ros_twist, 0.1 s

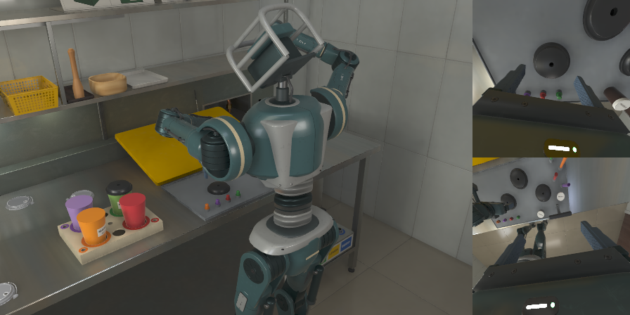R 401 -338 434, 0 0 -100, 0 -100 0, 110. L 455 -69 86, 0 0 -100, -28 -96 0, 97. Base. Camera -811 868 902, 70 -57 -43, -64 -77 -2

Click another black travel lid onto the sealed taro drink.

right_twist: {linear: {x: 0.000, y: 0.000, z: 0.000}, angular: {x: 0.00, y: 0.00, z: 0.00}}
right_gripper: {position: 0.110}
left_twist: {linear: {x: 0.006, y: -0.008, z: -0.114}, angular: {x: 0.00, y: -0.01, z: 0.08}}
left_gripper: {position: 0.097}
cmd_vel: {linear: {x: 0.000, y: 0.000}, angular: {z: 0.00}}
